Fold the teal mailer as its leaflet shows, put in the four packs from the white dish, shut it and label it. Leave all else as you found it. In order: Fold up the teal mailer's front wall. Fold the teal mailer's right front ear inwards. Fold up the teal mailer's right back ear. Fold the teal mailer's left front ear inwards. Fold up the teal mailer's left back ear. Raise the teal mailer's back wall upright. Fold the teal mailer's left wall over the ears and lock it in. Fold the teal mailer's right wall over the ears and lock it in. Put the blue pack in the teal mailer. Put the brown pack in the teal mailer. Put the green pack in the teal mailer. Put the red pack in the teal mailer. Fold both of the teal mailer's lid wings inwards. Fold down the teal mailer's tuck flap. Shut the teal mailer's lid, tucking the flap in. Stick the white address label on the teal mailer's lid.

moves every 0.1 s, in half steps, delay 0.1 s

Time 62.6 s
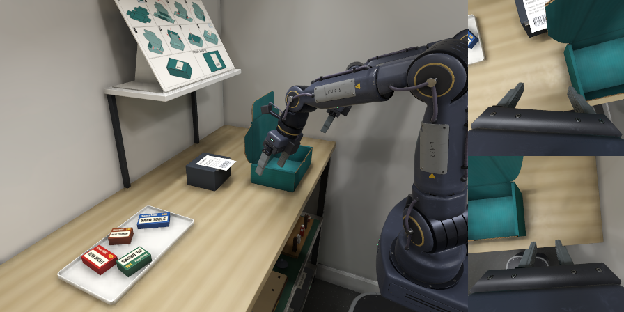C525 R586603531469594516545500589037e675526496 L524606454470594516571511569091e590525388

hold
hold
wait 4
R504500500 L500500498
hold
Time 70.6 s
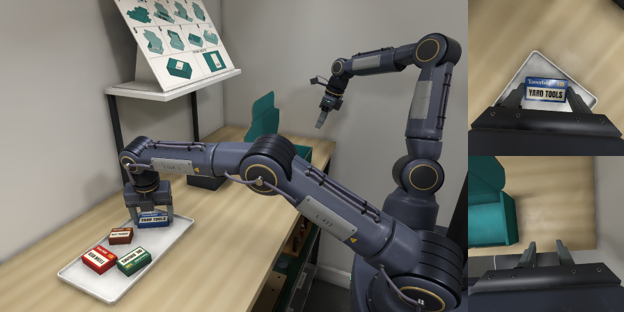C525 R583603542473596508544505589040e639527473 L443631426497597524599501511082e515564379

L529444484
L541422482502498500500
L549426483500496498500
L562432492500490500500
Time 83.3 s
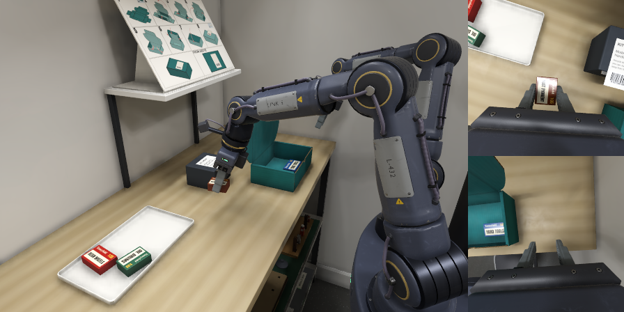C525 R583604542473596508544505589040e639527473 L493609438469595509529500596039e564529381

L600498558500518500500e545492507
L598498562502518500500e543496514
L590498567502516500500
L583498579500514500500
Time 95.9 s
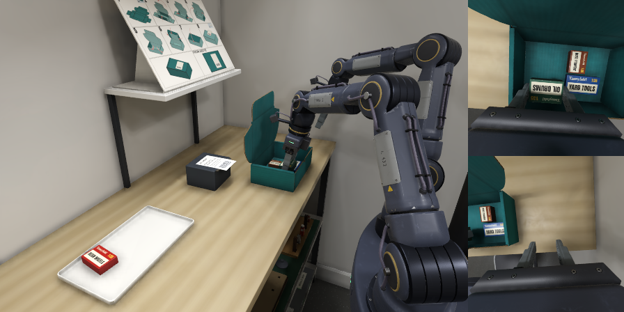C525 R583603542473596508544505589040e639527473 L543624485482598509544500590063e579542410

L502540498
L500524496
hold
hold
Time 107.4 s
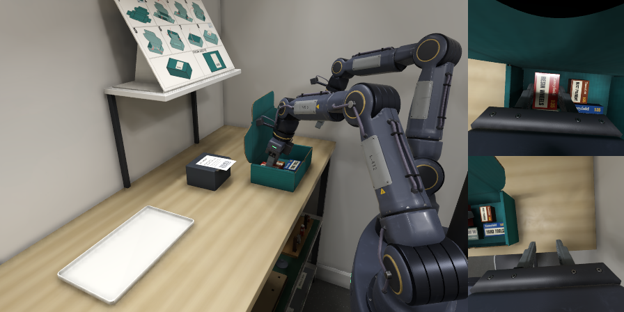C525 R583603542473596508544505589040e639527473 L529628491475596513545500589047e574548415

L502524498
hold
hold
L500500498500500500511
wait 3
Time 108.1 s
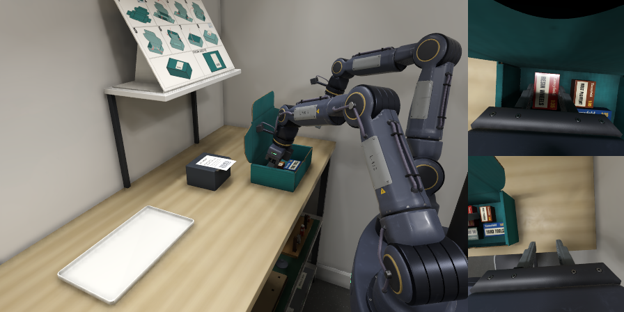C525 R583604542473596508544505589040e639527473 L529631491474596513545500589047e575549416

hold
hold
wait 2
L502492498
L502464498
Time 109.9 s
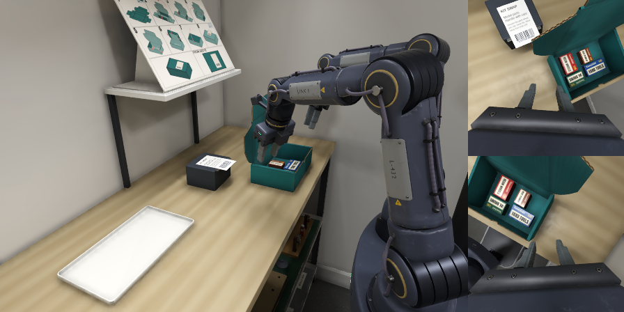C525 R568599529476597491477503597040e630528475 L521598457490592537587490548041e563526365

R462488464502446498500 L456484426516562505500
R464488462502446500500e462502500 L450490431516564505500
R462488462502446500500e460502500 L448492435518564505500
R462486462502444498500 L446492435520564505500
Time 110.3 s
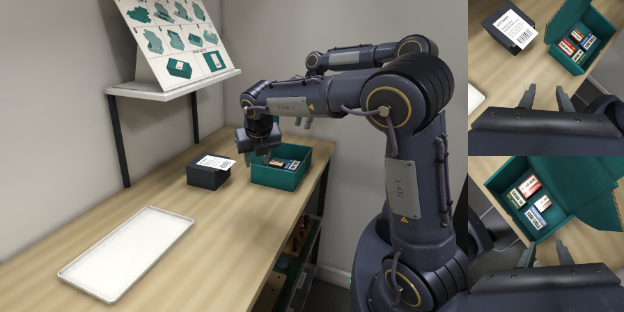C525 R560597521482597484441503581040e623528475 L511596441506587549599490505041e555528353

R464488466502446498500 L448492437518562505500
R466488466500448498500 L455496443516556505500
R470490470500452500500 L465496452514548505500
R481492479500470500500 L478496469510530503500e476512507
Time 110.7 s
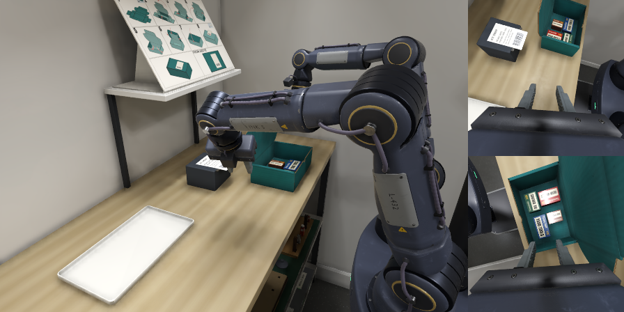C525 R552595514491597479415504553040e616529476 L501595429525581553593495464041e546532352

R496496492500488500500
R502498498
hold
B500499500
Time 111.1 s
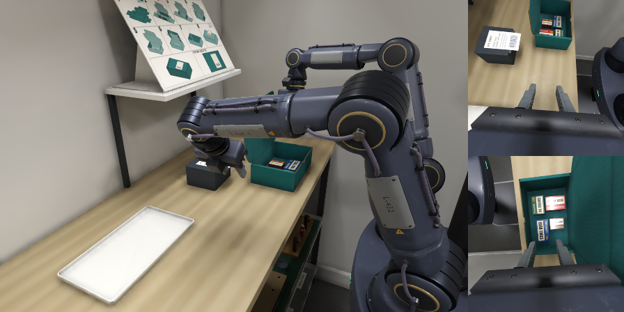C525 R550594513493597478410503544040e615529476 L499594427529580553589497455041e546532353

B497492500
B491479500
B485464500
B480452500
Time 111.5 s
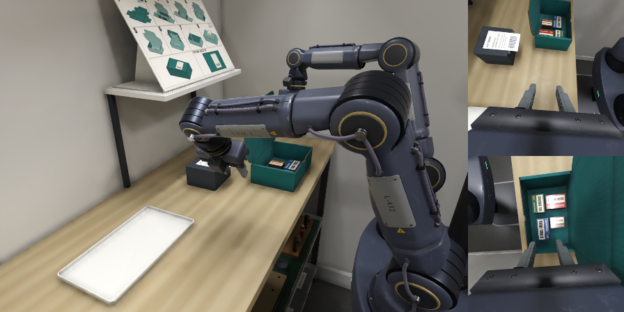C525 R554594516493597478410504544040e621529482 L503595430530579553589497455041e552532358

B478447500
B478448500
B481454500
B485465499
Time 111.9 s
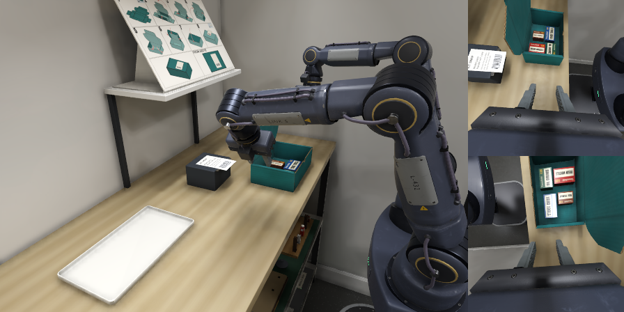C525 R572594532493597478410503544040e638529497 L521594446529580553589497455041e569532373

B491479499
hold
hold
hold
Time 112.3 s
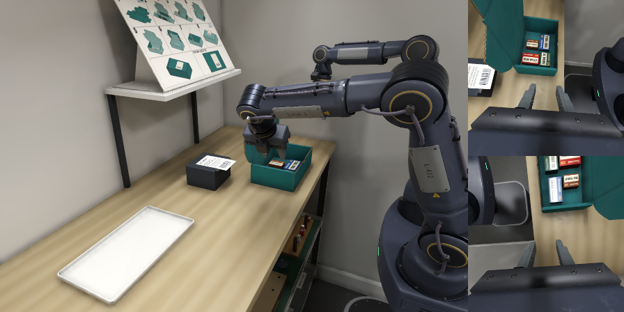C525 R578594537493597478411504545040e643530500 L527594451529580553589497455041e573532377

hold
hold
hold
hold
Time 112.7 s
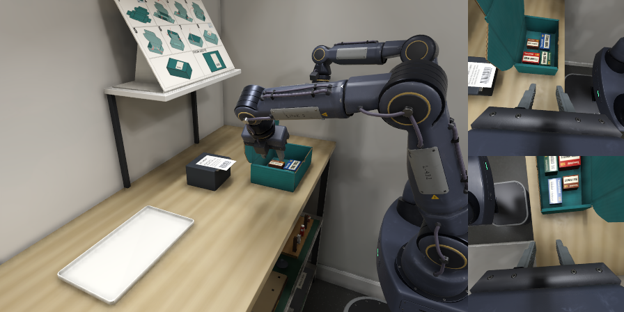C525 R578594537493597478411504545040e643529500 L527594451529580553589497455041e573532377

R471498514 L475500511
R440498530 L447500525
R414502543 L426502536
R410500545 L422500541
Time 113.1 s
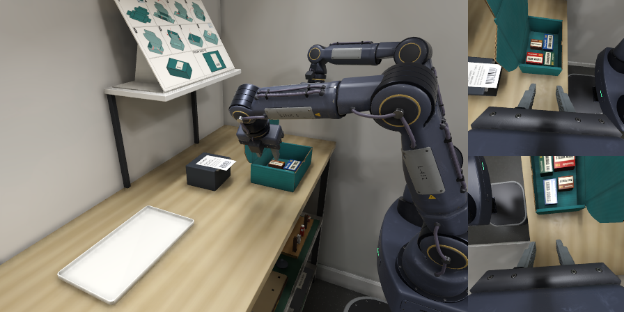C525 R570594541493597478411504545040e631534504 L519594455529580553589497455041e566536383

R408498545 L422500543500500500500
R410498541 L430502544
R421506519 L459508548
R437512490500502500500 L495516550
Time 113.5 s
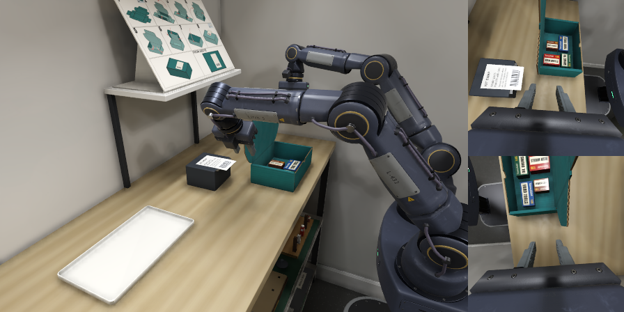C525 R551595550493597478410504544040e611550512 L504595464530580552589496455041e554548395

R456512464 L517518547
R467514454 L523518543500500500460
R484510465 L516512527
R495504484 L509504512
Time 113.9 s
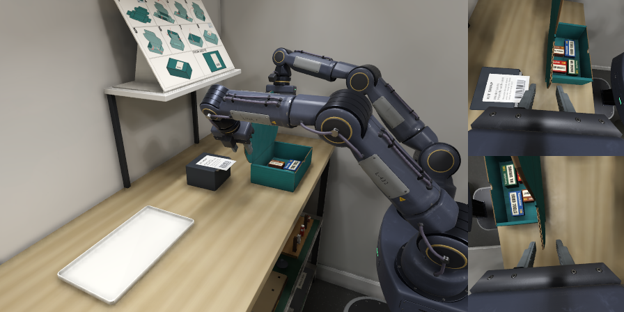C525 R542598544494597478411504545040e608551509 L507599473530580552589496455041e554549399

hold
hold
hold
hold
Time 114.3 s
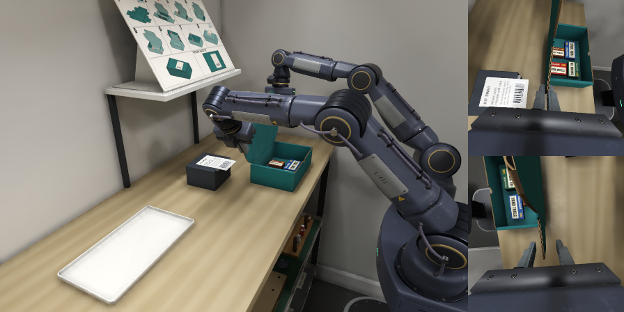C525 R541598543493597478411504545040e608551509 L507599474530580552589496455002e554549399

hold
Le485510485
Le478516473
Le476518471
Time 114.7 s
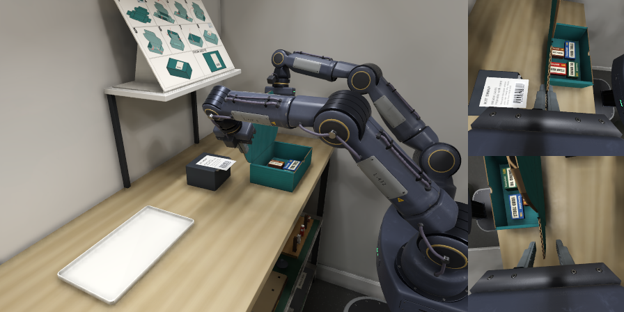C525 R541598543493597478411504545040e608551509 L507599474530580552589496455002e552550396

Le477518475
Le477520477
Le477524479
Le477526479
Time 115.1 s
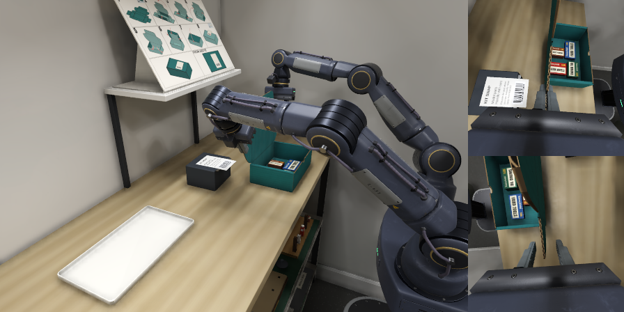C525 R541598543493597478411504545040e608551509 L507599474530580552589496455002e548553391

Le477526481
Le477528481
Le477530483
Le477532485
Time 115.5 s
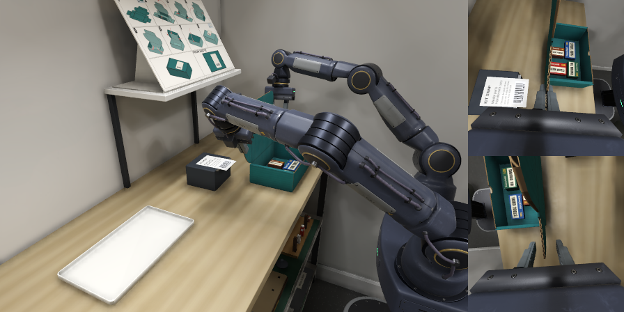C525 R541598543493597478411504545040e608551509 L507599474530580552589496455002e543558387

R502498498500500500460 L504500498500496500500e483526483
L508498498500484500500e498502470
R504498498502504500500 L516498495500468500500
R508498496502516500500 L522498493500450500500
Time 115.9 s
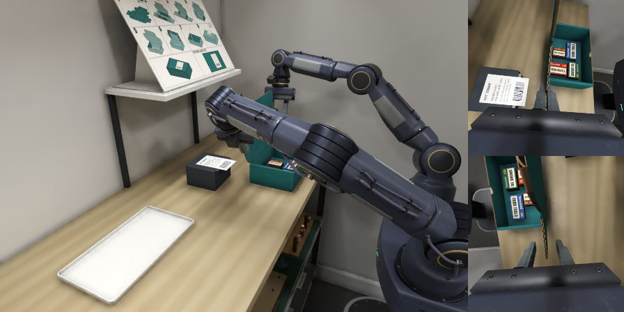C525 R541598543493597478411504546032e608550509 L508599474523580555594496466002e543558380

R514498491502530500500 L528498492498438500500
R521498485502550500500 L532498496498430500500
R523498481502562500500e540452460 L532498500498428500500
R523498477502568498500e538456456 L530498504496428500500
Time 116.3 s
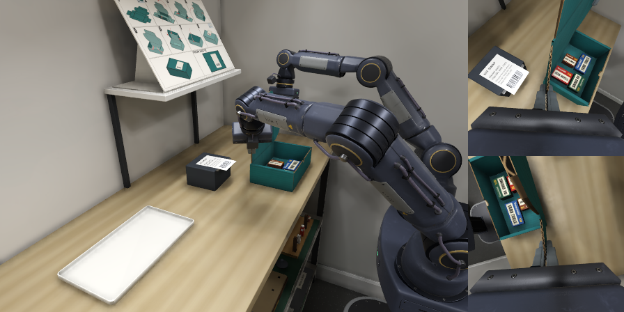C525 R545598540487598483430503571002e615542503 L514599473495581559599497512002e557543372

R519498475502572498500e536460456 L531498508496426500500
R514498471502574498500e533462454 L529498512496426500500
R512498469504574500500 L527500516496428500500
R508498467504574498500 L525500519496428500500
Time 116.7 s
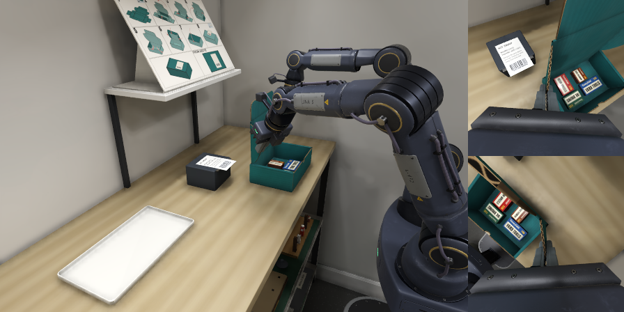C525 R548598535482598493475503597002e623534494 L519599475466582547579498561002e572533379

R504498468504572498500 L525500521498430500500
R500498468502572498500 L521502521500436504500
R498498468502570500500 L521506517505446512500
R498500468504566504500 L520512507513462523500
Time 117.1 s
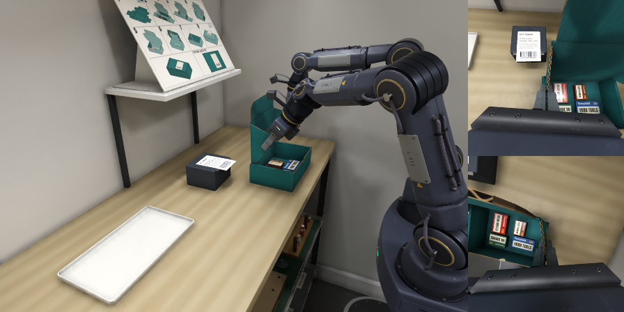C525 R547598529479598505527500596002e626530485 L524599479446580526543500590002e580530393

R502504472504554508500e507492454 L522520497518480533500
R510510473505538516500 L522528491520490541500e537490514
R519516481507522524500 L521534489521496543500
R525520485512510529500 L519538489519502543500
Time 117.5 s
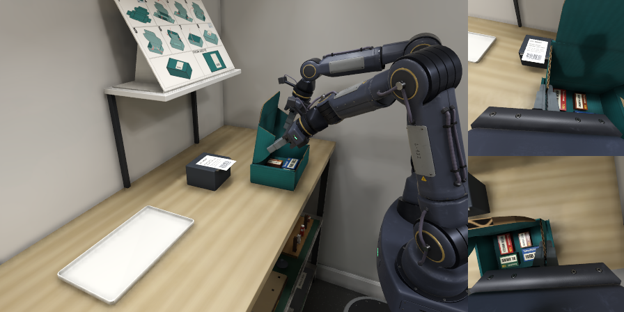C525 R548600524466592520553501585002e635526476 L527602478424558531535496594002e588527395

R527526488514502533500 L517540489516504541500
R523528491516498533500 L512536491512506531500
R520528491516496531500 L506530494505506522500
R514522493517494525500
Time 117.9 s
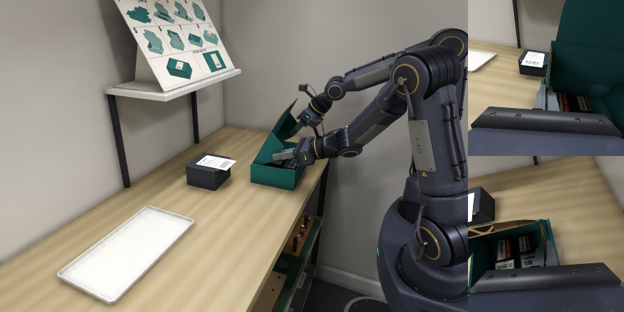C525 R553606522443576531552505585002e649523476 L530607477414532540541497591002e590529404

R510516495515492519520 L498512496500500498500
R504506498511496513500 L500506498
hold
hold
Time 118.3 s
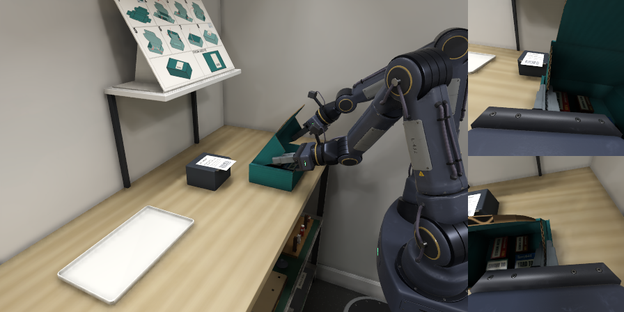C525 R554608522436569534549503587009e650523474 L530609477414531540541497591002e590530405

hold
hold
hold
hold
R506492496
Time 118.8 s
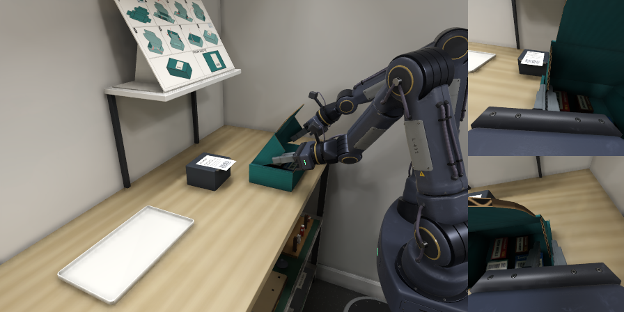C525 R554608522435568534549503587022e650523474 L530609477414532540541497591002e590529404

R523474487
R541456478502498500503
R547446475504492496500e579500483
R545442477506486492500e579504485
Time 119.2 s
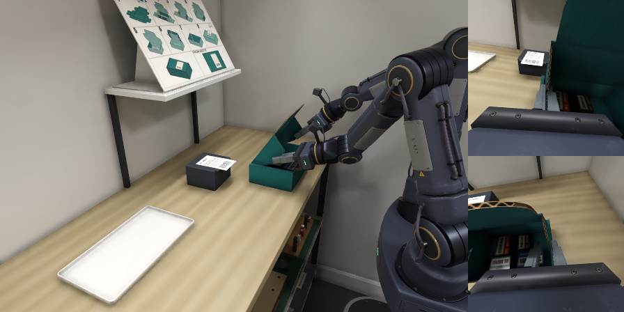C525 R560602519435568534548502588022e662522471 L530609477414532540541497591002e590529404

R539440482507478488505e567508488
R529438488515462479500e550508505
R518438497522446469505e527504520
R510442503526438464500e504500528
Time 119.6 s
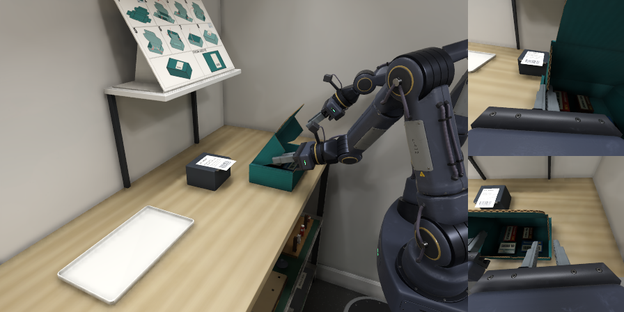C525 R566590516437573526528490596035e672524472 L530609477414532540541497591002e590529405

R506444504526436464506e488500529
R498452498522442469500e478500535
R490458495520448473500e475502550
R484464493517456477509e471500546
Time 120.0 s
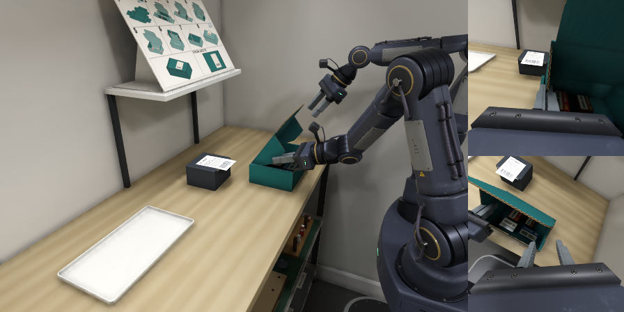C525 R567579516448584514481473594041e669524479 L530609477414532540541497591002e590529404

R479472491515466481500e461498520
R475478487511472485500e449494485
R473482486511474485500e440494463
R473482486511472485509e438496464
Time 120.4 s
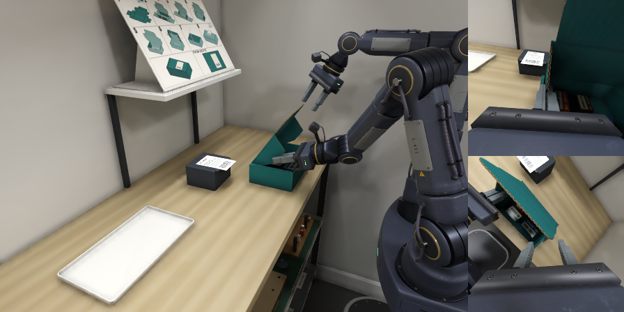C525 R562574515456589510455468583050e659523478 L530609477414532540541497591002e590529404

R457476478515464481500e414500463
R432468470518450473506e380510461
R418474461522444471500e364522466
R421486458518450473500e378532475
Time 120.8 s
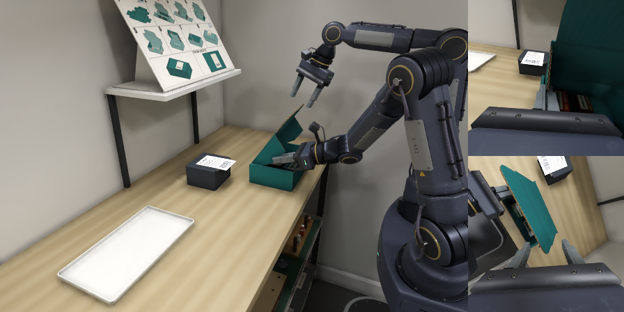C525 R551569510469594510428470562065e637525471 L530609477414532540541497591002e590529405

R439504457513466483500e415530479
R460520460506486494500e455518483
R478520471
hold
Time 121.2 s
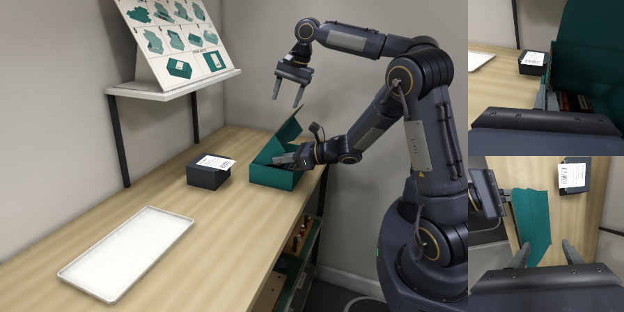C525 R539571502477597512414474543065e624529467 L530609477414532540541497591002e590529404

hold
R502498500500500500500
R502498498
hold
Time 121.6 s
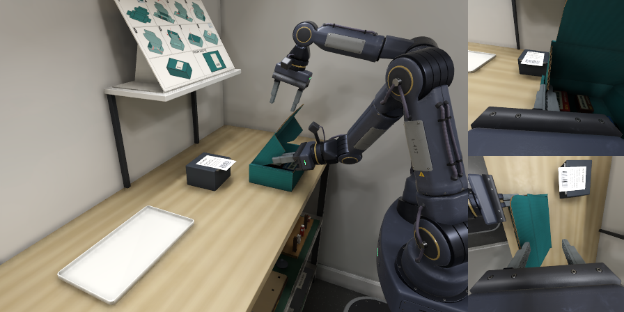C525 R538571501477597512414474543065e624529467 L530609477414532540541497591002e590529404

R512506495
R523516491500498500500
R529524486500498502500
R531528486502500502500
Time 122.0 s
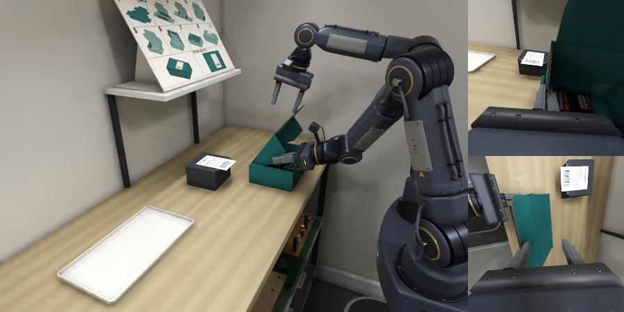C525 R541574500477597511413474543064e629527467 L530609477414532540541497591002e590529405

R527536488502500504500
R523542491502500504500
R514546495502500504500
R506550498502500504500
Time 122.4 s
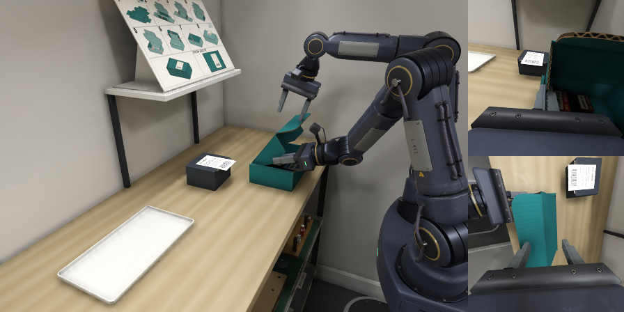C525 R545581498473595513415470543064e636525466 L531609477414531540541497591002e590530405

R496546502502500504500e495500490
R490542507502500504500
R482536509
R477534511502500502503
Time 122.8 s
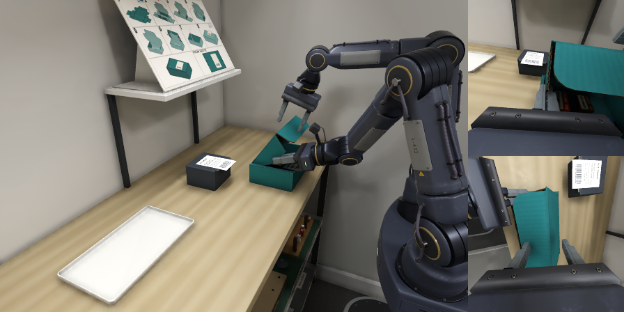C525 R544589498470594514415467542064e634526465 L530609477414532540541497591002e590529405

R484524509498500492500
R502512500491500478500 L500498498
R514504493484500469500
R518502491482500465497
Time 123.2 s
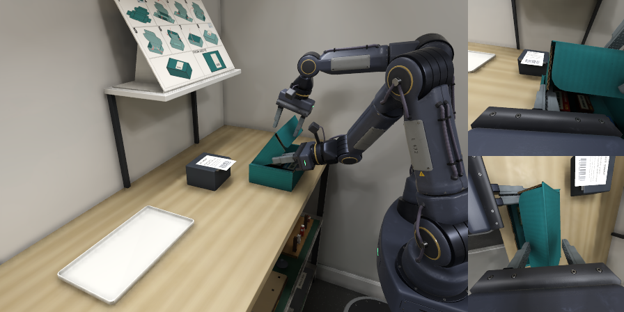C525 R542593499480597510413478543067e626528466 L530609477414532540541497591002e590529405

R521490489484500469500
R525474489489500475500 L502498500500500500520
R519472489493498484500
hold
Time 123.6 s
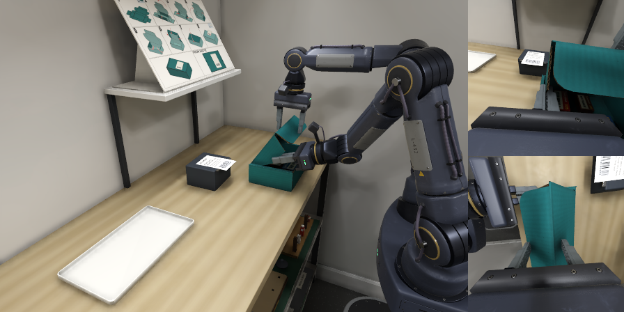C525 R546590497500600500410500545062e619531469 L530609477414532540541497591002e590529404

R504496498498500498500 L500500498
hold
hold
hold
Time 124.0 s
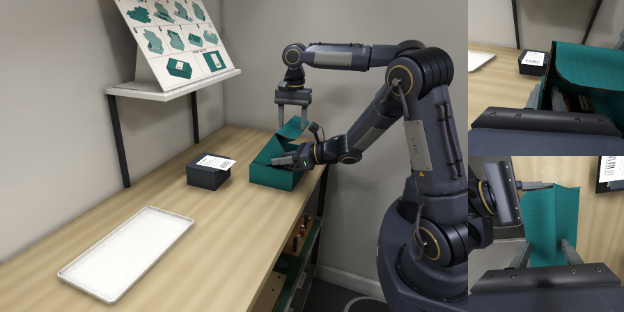C525 R547589497502600499410502544062e619531469 L530609477414532540541497591022e590529405

L520492491
L541484482
R502500498 L555478475
L555478475500500500494
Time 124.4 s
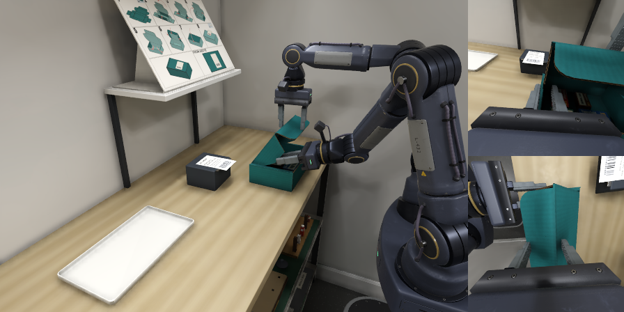C525 R547589497502600499410502544062e619531469 L537606474414532540541497591022e593527400

L526484468498504498500
L488494461496514494478
L464502468492524492500
L463506488489532489500
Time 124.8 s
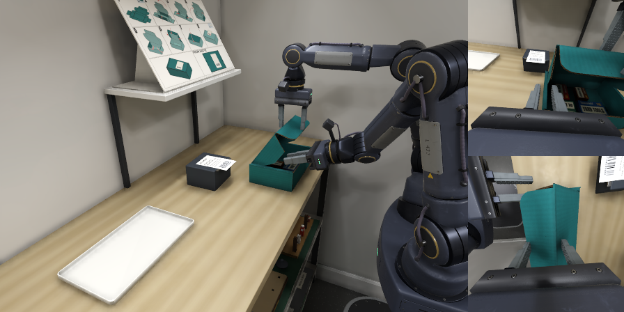C525 R547589497502600499410502544062e619531469 L537605467419536546549498587022e592525388

L468508508487536487500
L469508512487536487500
L471508510487536489500
L471506510487538489500
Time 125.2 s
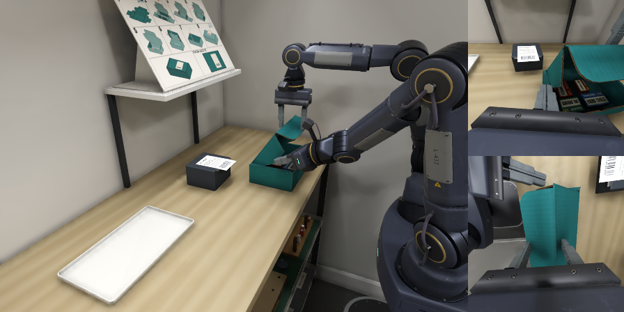C525 R547589497502600499410502544062e619531469 L530607469437548561569500572000e588526379

L483514513491528490500
L503522518
L513526521
L511524515500500500500
